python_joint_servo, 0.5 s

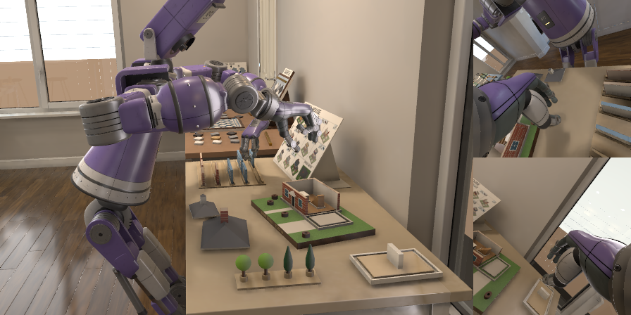R joints 115 110 -83 118 111 -38 -19, 420 -409 317, 40 15 -90, 85 31 43, 34, tips 15 22 124, 24 71 126, 6 71 126, -10 40 66. L joints 115 54 -108 108 126 -70 -91, 364 155 131, 0 -1 -100, 67 74 -1, 27, tips 15 -26 124, 24 -68 126, 6 -68 126, -10 -40 66. Torso joints 464. Base. Camera 145 -1501 592, 10 96 -27, 99 -11 -2
right.servo_j([2.000, 1.928, -1.453, 2.066, 1.930, -0.663, -0.332])
right.gripper.move(0.034)
right.move_thumb(0.015, 0.022, 0.124)
right.move_index(0.024, 0.071, 0.126)
right.move_middle(0.006, 0.071, 0.126)
right.move_ring(-0.010, 0.040, 0.066)
left.servo_j([2.005, 0.950, -1.893, 1.883, 2.199, -1.223, -1.591])
left.gripper.move(0.027)
left.move_thumb(0.015, -0.026, 0.124)
left.move_index(0.024, -0.068, 0.126)
left.move_middle(0.006, -0.068, 0.126)
left.move_ring(-0.010, -0.040, 0.066)
torso.move(0.464)
base.move(0.000, 0.000, 0.000)

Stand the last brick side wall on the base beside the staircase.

right.servo_j([1.997, 1.926, -1.459, 2.065, 1.927, -0.658, -0.333])
right.move_index(0.024, 0.072, 0.126)
right.move_ring(-0.010, 0.040, 0.065)
left.servo_j([2.012, 1.156, -1.963, 2.125, 1.999, -1.555, -2.055])
left.gripper.move(0.028)
left.move_thumb(0.015, -0.025, 0.124)
left.move_ring(-0.010, -0.040, 0.065)
torso.move(0.465)
